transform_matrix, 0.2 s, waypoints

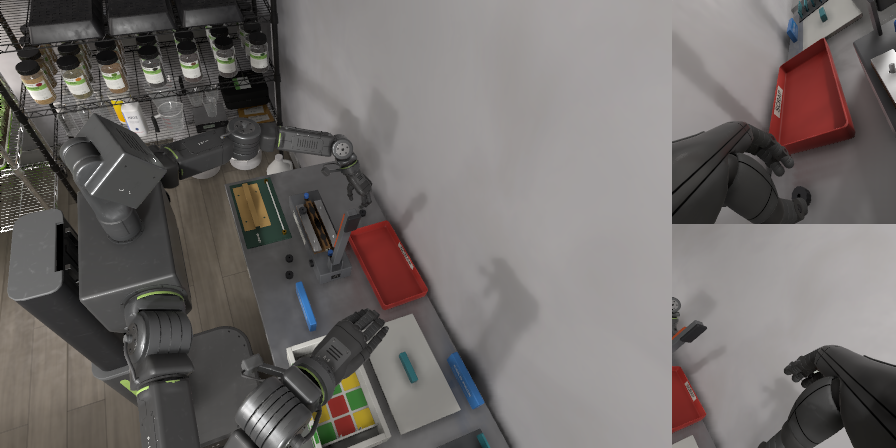R 380 -371 1343, 44 24 -87, 76 41 50, 81, tips 13 -10 103, 18 89 104, 3 90 105, -11 90 102, -24 88 86. L 671 191 931, 0 1 -100, -51 86 1, 31, tips 12 -18 104, 20 -61 105, 5 -61 106, -9 -34 55, -18 -33 50. Base. Camera 232 -575 1978, 26 54 -80, 93 -35 7
right matrix: -0.470 0.764 0.442 0.380 0.883 0.407 0.236 -0.371 0.000 0.501 -0.865 1.343; gripper: 0.081; thumb: 0.013 -0.010 0.103; index: 0.018 0.089 0.104; middle: 0.003 0.090 0.105; ring: -0.011 0.090 0.102; little: -0.024 0.088 0.086
left matrix: -0.862 -0.507 0.000 0.671 -0.507 0.862 0.009 0.191 -0.005 0.008 -1.000 0.931; gripper: 0.031; thumb: 0.012 -0.018 0.104; index: 0.020 -0.061 0.105; middle: 0.005 -0.061 0.106; ring: -0.009 -0.034 0.055; little: -0.018 -0.033 0.050
base: 0.000 0.000 0.000

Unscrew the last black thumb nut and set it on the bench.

right matrix: -0.470 0.764 0.442 0.380 0.883 0.407 0.234 -0.371 -0.001 0.501 -0.866 1.343
left matrix: -0.996 -0.086 -0.004 0.605 -0.086 0.996 0.004 0.197 0.004 0.004 -1.000 0.945; thumb: 0.013 -0.017 0.104
